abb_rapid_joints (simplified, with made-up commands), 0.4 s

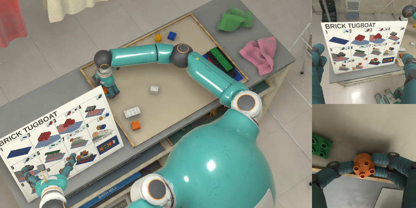R joints 108 27 -71 62 85 -89 -128, 589 8 18, 0 1 -100, -100 -9 0, 24, tips 0 -22 129, 12 19 131, -12 19 131. L joints 134 147 -66 118 -47 77 -96, 328 426 380, 72 -37 -58, -38 -92 11, 126, tips 0 75 145, 12 -74 147, -12 -74 147. Torso joints 396. Base. Camera -225 591 1720, 32 -36 -87, -68 -73 5
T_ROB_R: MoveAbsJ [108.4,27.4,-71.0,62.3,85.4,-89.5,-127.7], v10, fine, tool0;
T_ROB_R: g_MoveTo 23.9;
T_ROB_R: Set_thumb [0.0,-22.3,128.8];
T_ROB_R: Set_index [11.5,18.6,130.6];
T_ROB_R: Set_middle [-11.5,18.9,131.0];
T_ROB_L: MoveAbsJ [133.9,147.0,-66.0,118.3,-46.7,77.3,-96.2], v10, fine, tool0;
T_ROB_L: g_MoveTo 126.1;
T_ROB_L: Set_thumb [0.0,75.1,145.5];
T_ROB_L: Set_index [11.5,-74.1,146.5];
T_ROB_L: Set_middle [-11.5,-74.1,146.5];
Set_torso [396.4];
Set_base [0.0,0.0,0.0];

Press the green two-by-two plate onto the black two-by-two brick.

T_ROB_R: MoveAbsJ [107.9,28.3,-70.9,65.4,85.3,-89.7,-125.6], v40, fine, tool0;
T_ROB_R: g_MoveTo 9.2;
T_ROB_R: Set_thumb [0.0,-16.0,126.6];
T_ROB_R: Set_index [11.5,12.5,128.1];
T_ROB_R: Set_middle [-11.5,13.6,128.3];
Set_base [0.1,-0.1,0.0];
